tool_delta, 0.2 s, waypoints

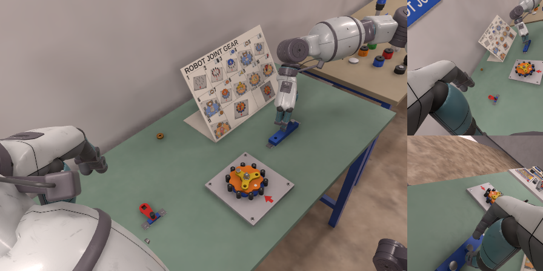R 224 758 812, 0 100 0, -40 0 -92, 16, tips 21 33 153, 23 83 155, 9 55 93. L -196 341 229, 0 100 0, 8 0 -100, 119, tips 21 14 152, 30 -130 154, 6 -130 154. Base. Camera 820, -7 70 71, 100 9 0

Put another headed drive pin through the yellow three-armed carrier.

R499499518t500500500m500500500 L500500500t500500500 B500500500
